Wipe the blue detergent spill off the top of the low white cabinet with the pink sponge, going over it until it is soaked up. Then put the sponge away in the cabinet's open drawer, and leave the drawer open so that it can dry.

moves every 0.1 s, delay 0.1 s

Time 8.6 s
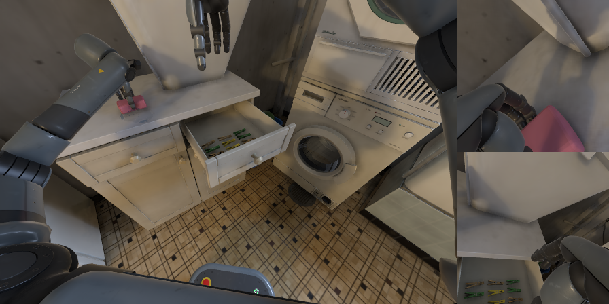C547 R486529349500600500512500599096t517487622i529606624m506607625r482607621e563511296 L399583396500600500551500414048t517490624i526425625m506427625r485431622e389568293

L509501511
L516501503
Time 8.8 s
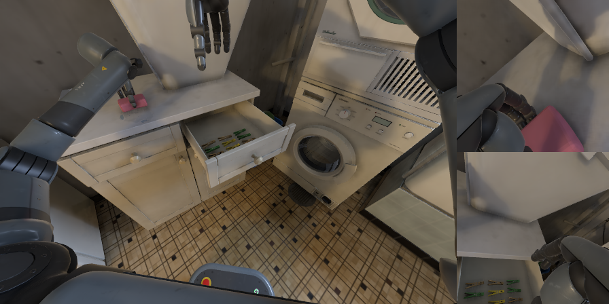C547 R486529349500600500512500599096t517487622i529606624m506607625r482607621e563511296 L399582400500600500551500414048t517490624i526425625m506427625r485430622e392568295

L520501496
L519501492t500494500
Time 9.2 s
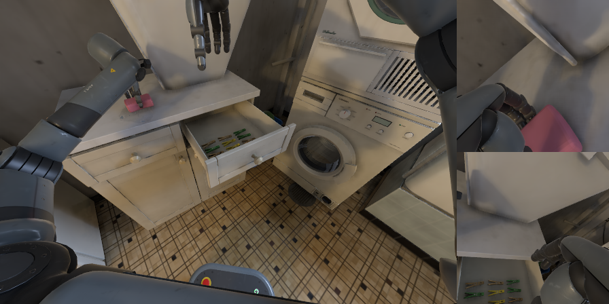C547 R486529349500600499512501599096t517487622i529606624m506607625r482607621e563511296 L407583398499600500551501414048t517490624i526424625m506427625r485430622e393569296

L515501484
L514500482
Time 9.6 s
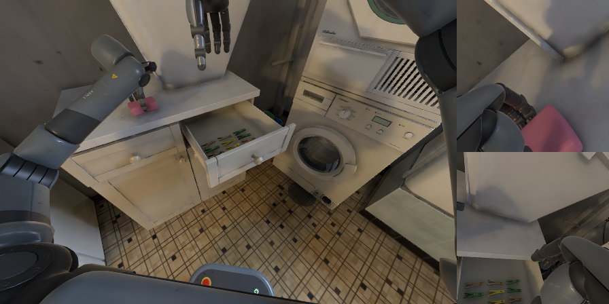C547 R486529349500600499512501599096t517487622i529606624m506607625r482607621e563511295 L413583391500600501551501414048t517490624i526424625m506426625r485430622e391571293

L509500476
L507500474
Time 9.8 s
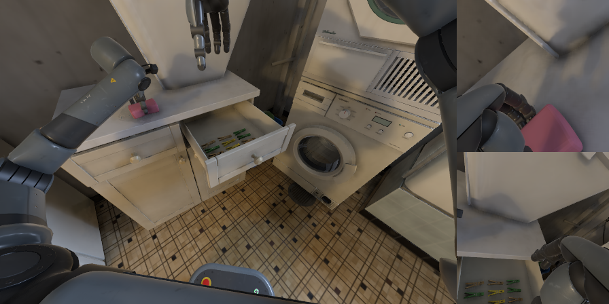C547 R486529349500600499512501599096t517487622i529606624m506607625r482607621e563511295 L415583386500600501551501414048t517490624i526424625m506426625r485430622e389572291

L501501473
L494500472
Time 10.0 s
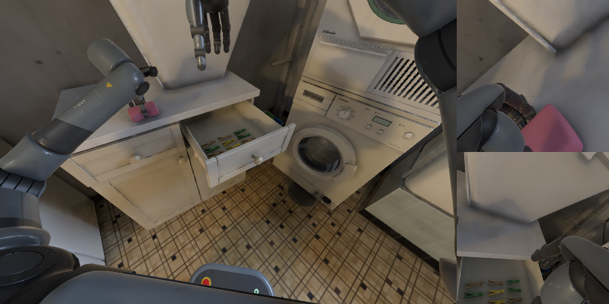C547 R486529349500600499512501599096t517487622i529606624m506607625r482607621e563511295 L417583381500600501551501414048t517490624i526424625m506426625r485430622e387572288

L485500477
L476500487
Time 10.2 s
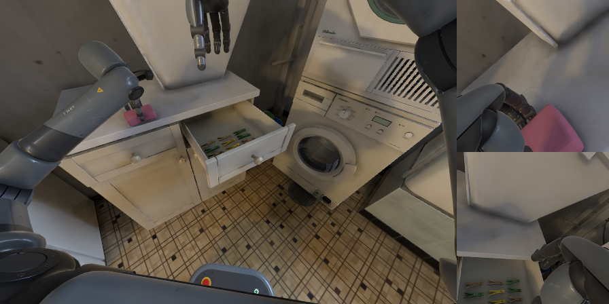C547 R486529349500600499512501599096t517487622i529606624m506607625r482607621e563511295 L415583375500600501551501414048t517490624i526424625m506426625r485430622e384573283

L472501498
L472501508
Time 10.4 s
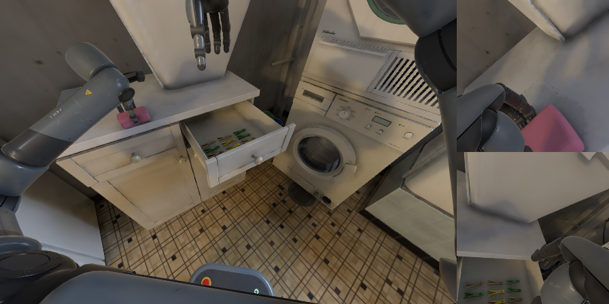C547 R486529349500600499512501599096t517487622i529606624m506607625r482607621e563511296 L409583373500600500551500414048t518490624i526424625m506426625r485430622e381572279

L475501515
L478500519
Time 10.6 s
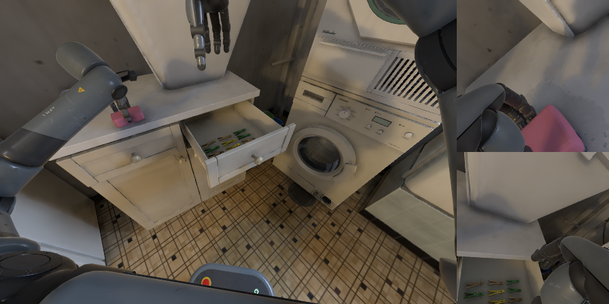C547 R486529349500600500512500599096t517487622i529606624m506607625r482607621e563511296 L405583374500600500551500414048t518490624i526424625m506427625r485431622e380572277

L480501522
L483501524
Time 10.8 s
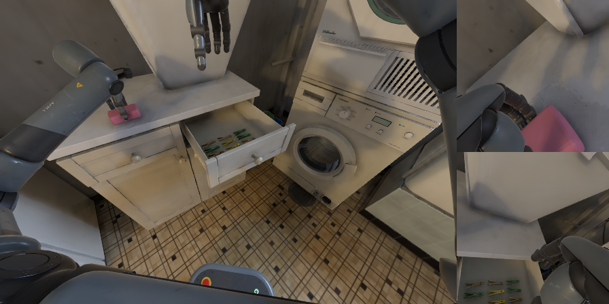C547 R486529349500600500512500599096t517487622i529606624m506607625r482607621e563511296 L400583378500600500551500414048t517490624i526424625m506427625r485431622e381571279

L486501526
L489501528
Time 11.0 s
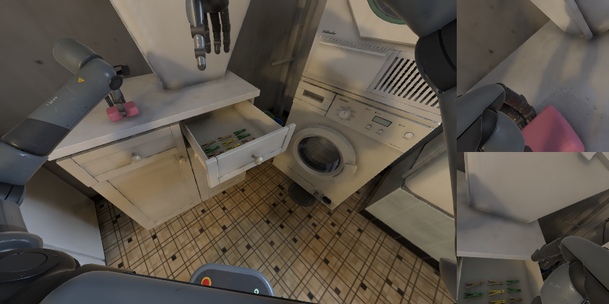C547 R486529349500600500512500599096t517487622i529606624m506607625r482607621e563511296 L395583385500600499551500414048t517490624i526425625m506427625r485431622e383571282

L492501530
L497502531
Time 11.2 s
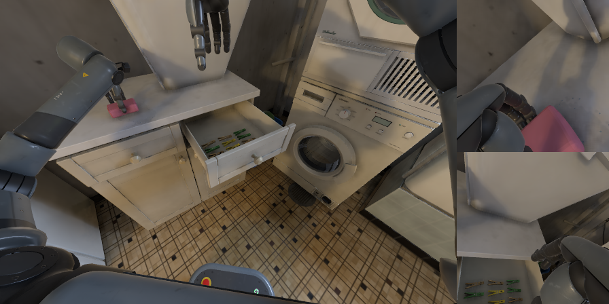C547 R486529349500600500512500599096t517487622i529606624m506607625r482607621e563511296 L393583391500600499551499414048t517490624i526425625m506427625r485431622e385570286

L505501531
L515501529
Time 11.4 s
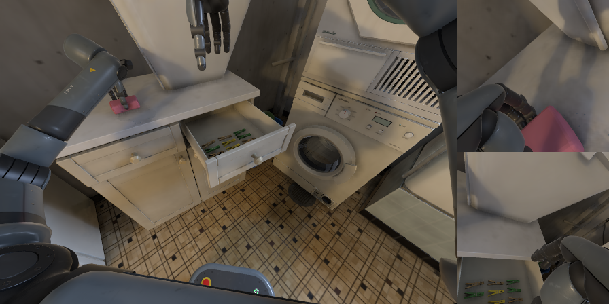C547 R486529349500600500512500599096t517487622i529606624m506607625r482607621e563511296 L392583396500600499551499414048t517490624i526425625m506427625r485431622e389569292

L525501520
L532501507
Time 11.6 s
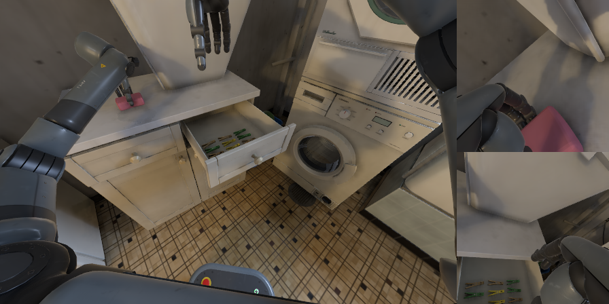C547 R486529349500600500512500599096t517487622i529606624m506607625r482607621e563511296 L396582403500600499551500414048t517490624i526425625m506427625r485430622e394569297

L534501494
L532501484
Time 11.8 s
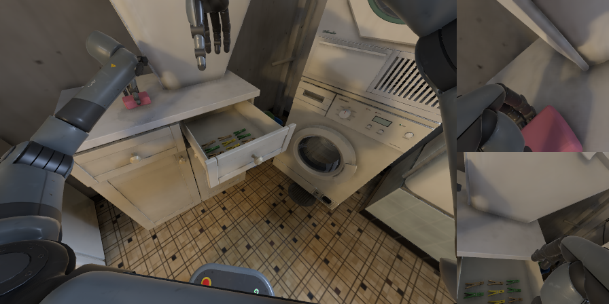C547 R486529349500600499512501599096t517487622i529606624m506607625r482607621e563511295 L401582404500600500551500414048t517490624i526425625m506427625r485430622e397569300

L527501478
L524501475
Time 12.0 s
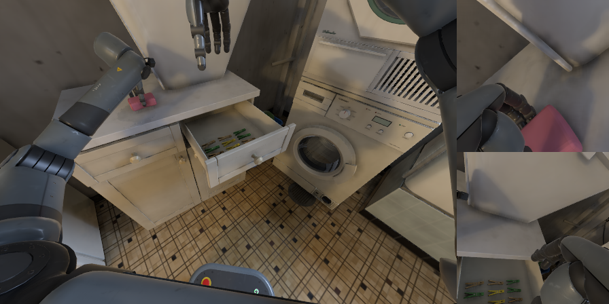C547 R486529349500600499512501599096t517487622i529606624m506607625r482607621e563511295 L408582401499600500551501414048t517490624i526424625m506427625r485430622e396571299

L516501480
L507501490
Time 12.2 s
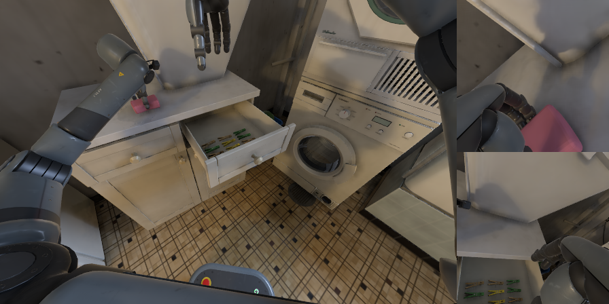C547 R486529349500600499512501599096t517487622i529606624m506607625r482607621e563511296 L414583395499600501551501414048t517490624i526424625m506427625r485430622e395573297

hold
hold
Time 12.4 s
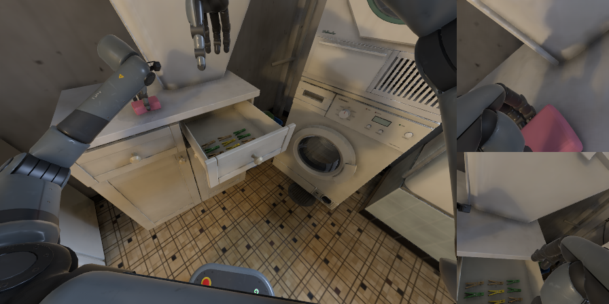C547 R486529349500600499512501599096t517487622i529606624m506607625r482607621e563511296 L415583394499600501551501414048t517490624i526424625m506427625r485430622e394573296

hold
L501500499
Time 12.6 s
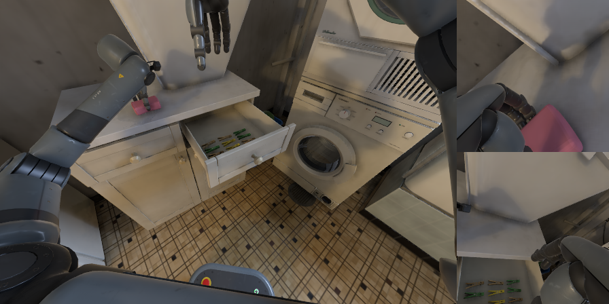C547 R486529349500600499512501599096t517487622i529606624m506607625r482607621e563511295 L415583394499600500551501414048t517490624i526424625m506427625r485430622e394573296

L506500489
L511501476
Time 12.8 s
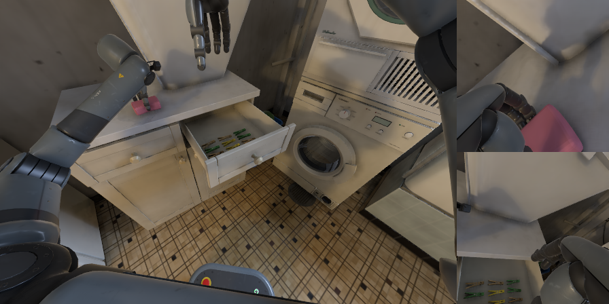C547 R486529349500600499512501599096t517487622i529606624m506607625r482607621e563511295 L415583393500600500551500414048t517490624i526424625m506426625r485430622e394573296

L511501467
L507500464
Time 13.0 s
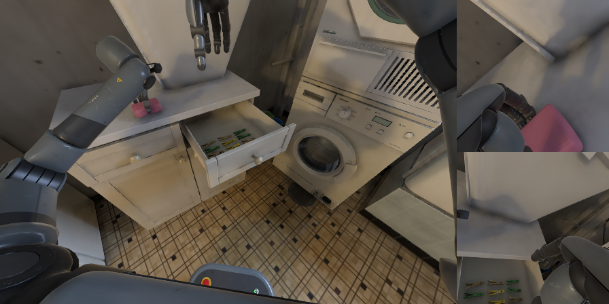C547 R486529349500600499512501599096t517487622i529606624m506607625r482607621e563511295 L418583387500600501551501414048t517490624i526424625m506426625r485430622e392575294

L498500464
L489500465
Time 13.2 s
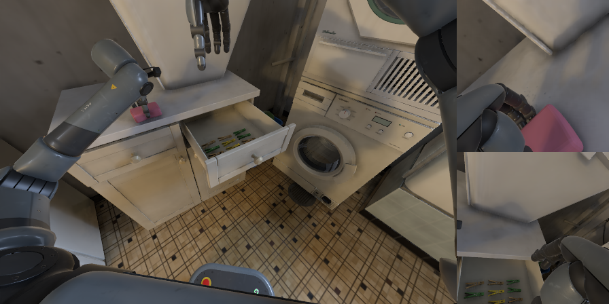C547 R486529349500600499512501599096t517487622i529606624m506607625r482607621e563511296 L419583379500600501551501414048t517490624i526424625m506426625r485430622e389576289

L478501473
L468501485
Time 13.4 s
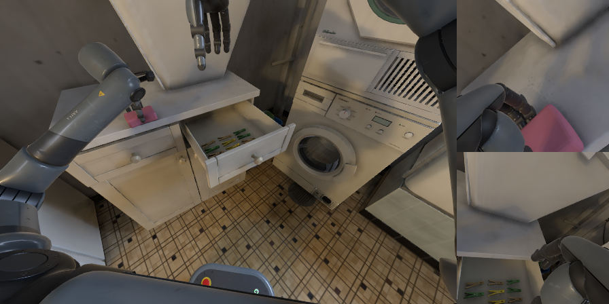C547 R486529349500600499512501599096t517487622i529606624m506607625r482607621e563511295 L416583372500600501551501414048t517490624i526424625m506426625r485430622e385577283

L464500500
L465501512
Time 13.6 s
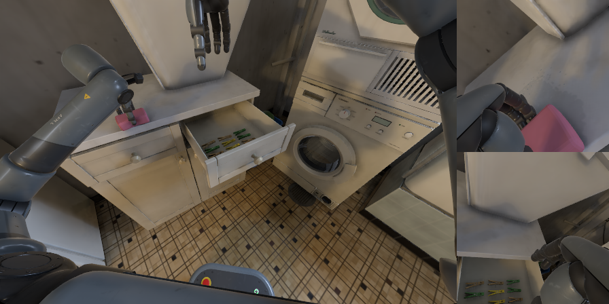C547 R486529349500600499512501599096t517487622i529606624m506607625r482607621e563511296 L409583370500600500551500414048t518490624i526424625m506426625r485430622e382578278

L469501520
L473501524
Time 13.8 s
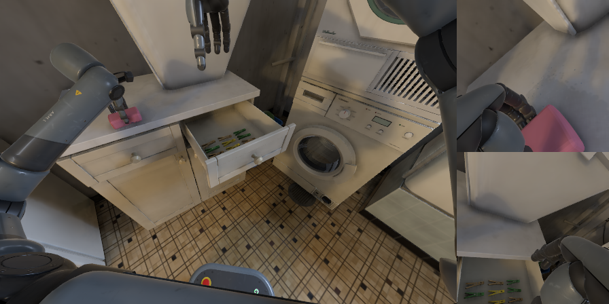C547 R486529349500600500512500599096t517487622i529606624m506607625r482607621e563511296 L401583373500600500551500414048t518490624i526424625m506427625r485431622e382577277

L478501527
L481501530
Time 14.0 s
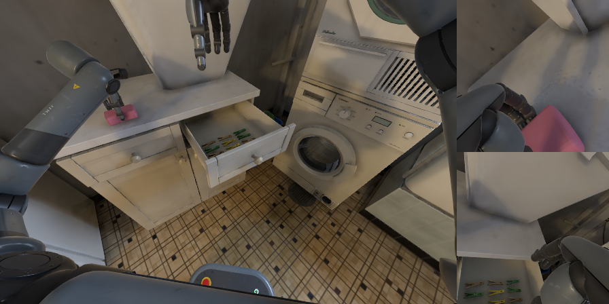C547 R486529349500600500512500599096t517487622i529606624m506607625r482607621e563511296 L397583377500600500551500414048t518490624i526424625m506427625r485431622e382576279

L485501532
L490502534
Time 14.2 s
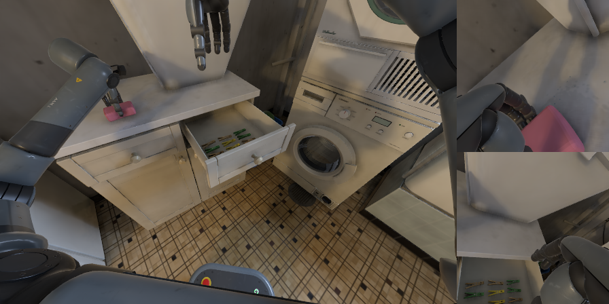C547 R486529349500600500512500599096t517487622i529606624m506607625r482607621e563511296 L392583385500600499551499414048t517490624i526425625m506427625r485431622e384574283

L495501536
L501501537501500500500
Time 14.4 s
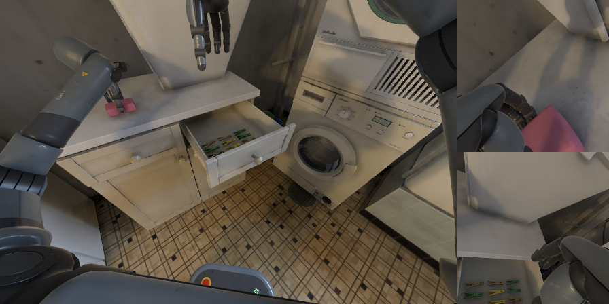C547 R486529349500600500512500599096t517487622i529606624m506607625r482607621e563511296 L390583393500600499551499414048t517490624i526425625m506427625r485431622e387573288

L512502534
L523501528
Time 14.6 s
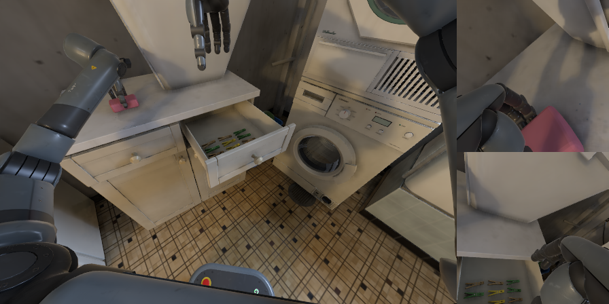C547 R486529349500600500512500599096t517487622i529606624m506607625r482607621e563511296 L390583399500600499551499414048t517490624i526425625m506427625r485431622e392571295

L532501516
L537501502
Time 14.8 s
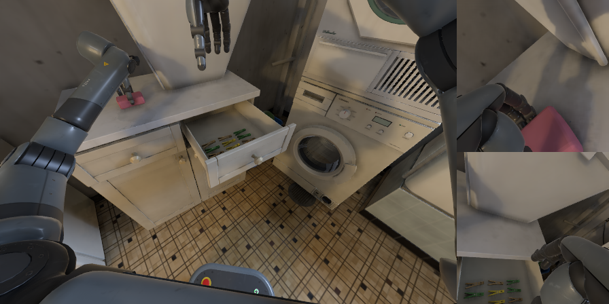C547 R486529349500600500512500599096t517487622i529606624m506607625r482607621e563511296 L396582406500600500551500414048t517490624i526425625m506427625r485431622e397570300

L536501490
L533501481
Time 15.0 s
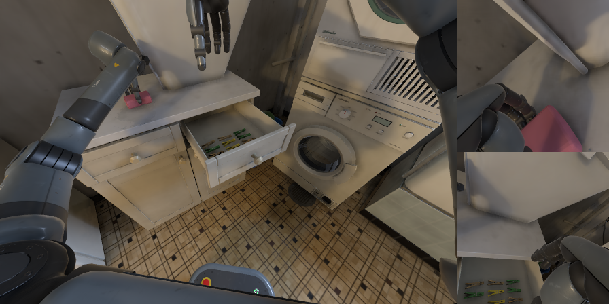C547 R486529349500600499512501599096t517487622i529606624m506607625r482607621e563511295 L404582405500600500551500414048t517490624i526425625m506427625r485430622e399571302

L527501475
L522501472
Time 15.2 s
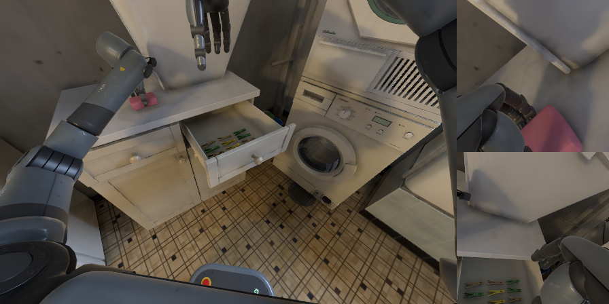C547 R486529349500600499512501599096t517487622i529606624m506607625r482607621e563511295 L409582402500600500551501414048t517490624i526424625m506427625r485430622e399573301

L513501479
L505501491
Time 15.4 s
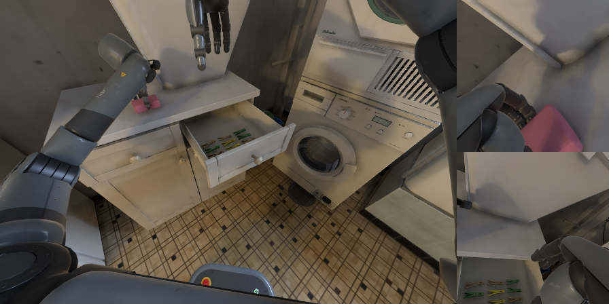C547 R486529349500600499512501599096t517487622i529606624m506607625r482607621e563511295 L414582397500600501551501414048t517490624i526424625m506426625r485430622e397575298

hold
hold
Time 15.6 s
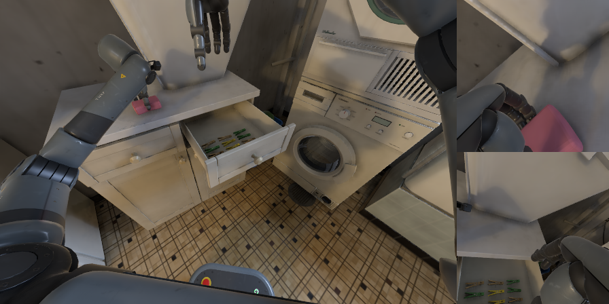C547 R486529349500600499512501599096t517487622i529606624m506607625r482607621e563511296 L415582395500600501551501414048t517490624i526424625m506426625r485430622e396576297

L501501499
hold
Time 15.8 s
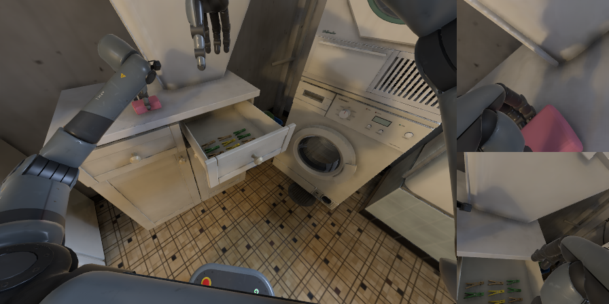C547 R486529349500600499512501599096t517487622i529606624m506607625r482607621e563511295 L415583395500600500551500414048t517490624i526424625m506426625r485430622e396576297

hold
hold
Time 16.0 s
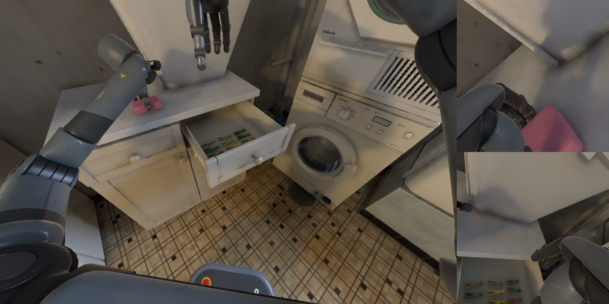C547 R486529349500600499512501599096t517487622i529606624m506607625r482607621e563511296 L415583394500600500551500414048t517490624i526424625m506426625r485430622e397576297

hold
hold
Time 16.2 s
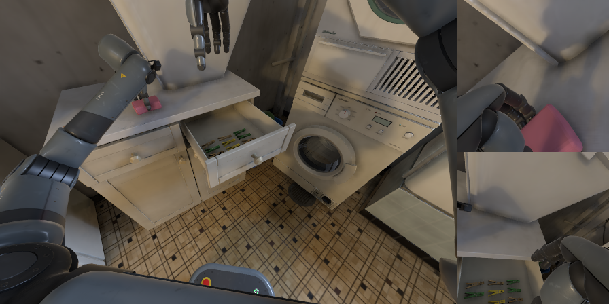C547 R486529349500600499512501599096t517487622i529606624m506607625r482607621e563511295 L415583394500600500551500414048t517490624i526424625m506426625r485430622e397576297

hold
hold
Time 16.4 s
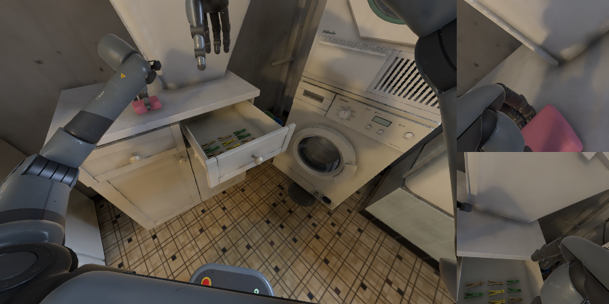C547 R486529349500600499512501599096t517487622i529606624m506607625r482607621e563511296 L415583394500600500551500414048t517490624i526424625m506426625r485430622e397576297

R503500495 L502496499
R506500488 L505490498
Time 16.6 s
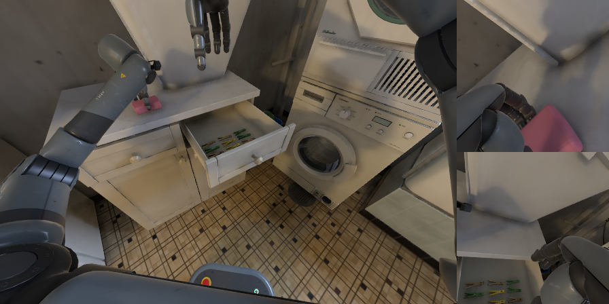C547 R486529349500600499512501599096t517487622i529606624m506607625r482607621e563511295 L415583394500600500551500414048t517490624i526424625m506426625r485430622e397576297

R511500476 L513481497
R515499466 L521475495
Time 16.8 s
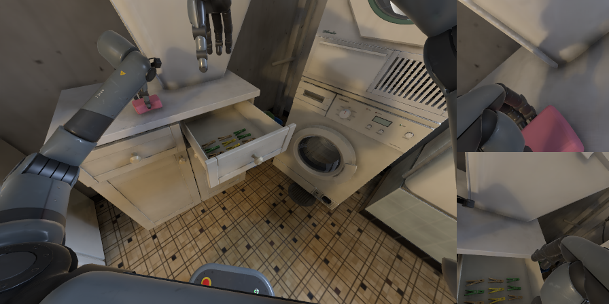C547 R487529346500600500512500599096t517487622i529606623m506607625r482607621e565511295 L416581394500600500551500414048t517490624i526424625m506427625r485430622e397575298

R519499457e528491484 L533480492
R522499451e531484475 L542489490
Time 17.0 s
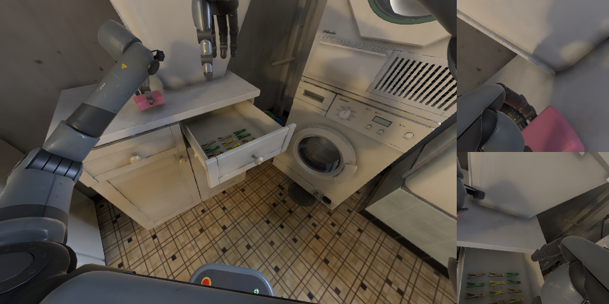C547 R491529337500600500512500599096t517487622i529606623m506607625r482607621e570511293 L422575393500600500551500414048t517490624i526424625m506427625r485430622e399574300

R523499447e531485473 L548496488
R523499447e529486471 L551498488
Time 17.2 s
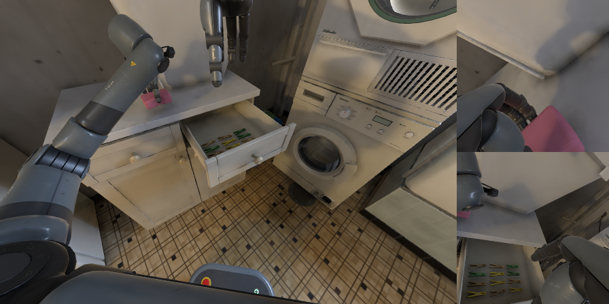C547 R496529326500600500512500599096t517487622i529606623m506607625r482607621e577507288 L432573390500600500551500414048t517490624i526424625m506427625r485430622e402573303

R523500448e528488470 L553500488
R522500449e525493473 L553500488e519496513
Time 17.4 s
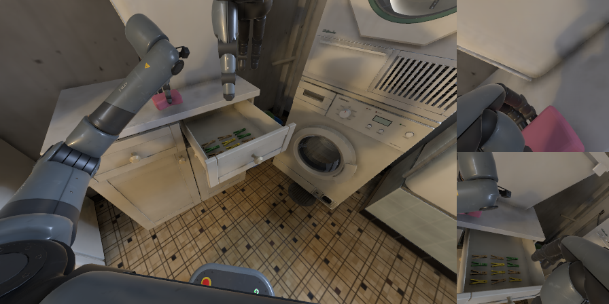C547 R501529315500600501512499599096t517487622i529606623m506607625r482607621e583504282 L443572388500600500551500414048t517490624i526424625m506427625r485430622e406574306

R520499454e521495476 L553500488e513485512
R517499461e518493474 L552500488e511477512
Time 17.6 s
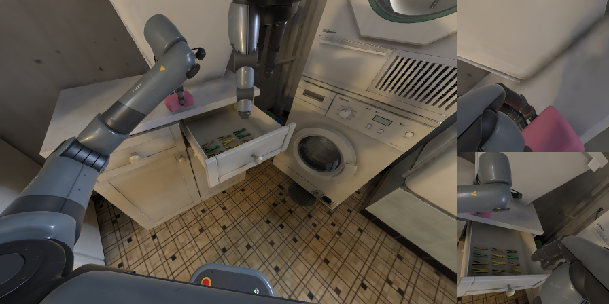C547 R505529307500600501512499599096t517487622i529606623m506607625r482607621e589502276 L452573386500600500551500414048t517490624i526424625m506427625r485430622e410574309

R511499472e513494479 L551500488e513474512
R507500482 L552501488e516474512
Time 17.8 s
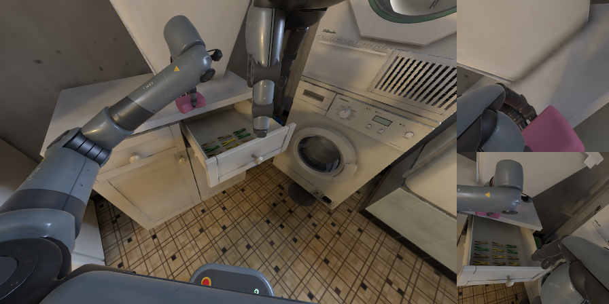C547 R509529297500600501512499599096t517487622i529606623m506607625r482607621e593501271 L466573382499600500551500414048t517490624i526424625m506427625r485430622e413569311

L552504489e519472512
R501500498499500500500 L551508490e520473510
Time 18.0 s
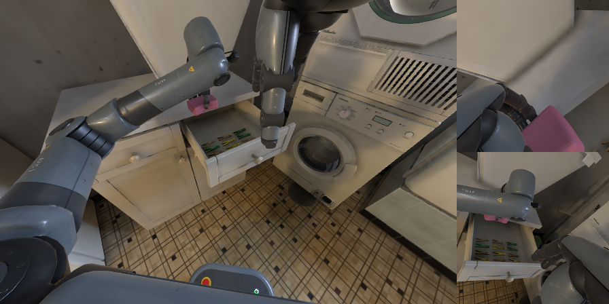C547 R510529294500600500512500599096t517487622i529606623m506607625r482607621e595501268 L477573380499600500551500414048t517490624i526424625m506427625r485430622e417563314

L546517492e521478509
L538526496e517481507
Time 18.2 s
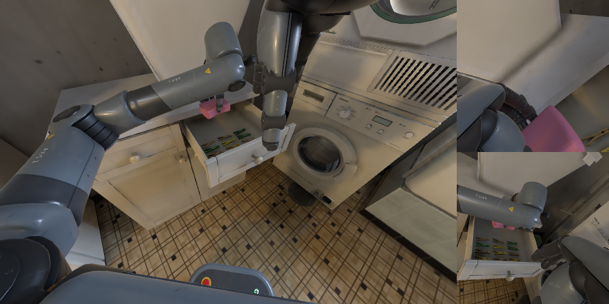C547 R510529294500600500512500599096t517487622i529606623m506607625r482607621e595501268 L485575378499600500551500414048t517490624i526424625m506427625r485430622e421557316

L527535500e513491505
L518542503e510505503
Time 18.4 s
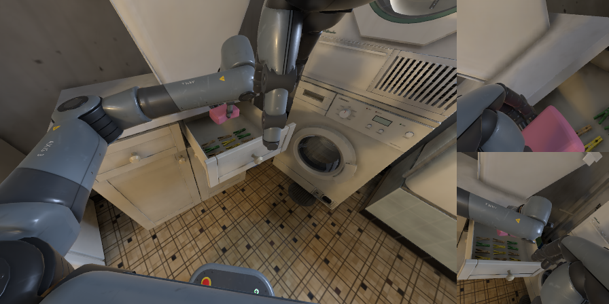C547 R510529294500600500512500599096t517487622i529606623m506607625r482607621e595501268 L495582377499600500551500414048t517490624i526424625m506427625r485430622e425553318

L512546506500501499500
L508546507
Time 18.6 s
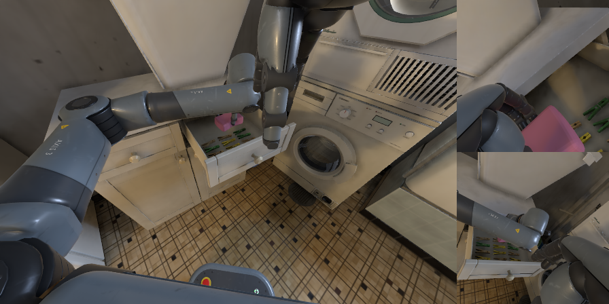C547 R510528294500600500512500599096t517487622i529606623m506607625r482607621e595501268 L498589378499600500551500414048t517490624i526424625m506427625r485430622e428553319

L507542506
L506538504
